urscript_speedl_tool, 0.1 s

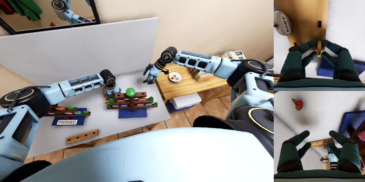R 70 511 393, -42 91 2, -5 0 -100, 49, tips 19 -32 131, 19 33 131, -19 32 131, -19 -32 131. L -161 618 312, 0 100 0, 96 0 28, 12, tips 19 14 131, 19 -14 131, -19 -14 131, -19 15 131. Base. Head -14 60. Camera 661, 0 87 50, 100 0 0

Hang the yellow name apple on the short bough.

speedl(in_tool([0.000, 0.000, 0.000, 0.00, 0.00, 0.00]), a=5) # right
rq_move(144) # right
set_thumb([0.000, 0.000, 0.000]) # right
set_index([0.000, 0.000, 0.000]) # right
set_middle([0.000, 0.000, 0.000]) # right
set_ring([0.000, 0.000, 0.000]) # right
speedl(in_tool([0.000, 0.000, 0.000, 0.00, 0.00, 0.00]), a=5) # left
rq_move(248) # left
set_thumb([0.000, -0.019, 0.000]) # left
set_index([0.000, 0.018, 0.000]) # left
set_middle([0.000, 0.018, 0.000]) # left
set_ring([0.000, -0.014, 0.000]) # left
set_base([0.000, 0.000, 0.00])
set_head([0.00, 0.00])
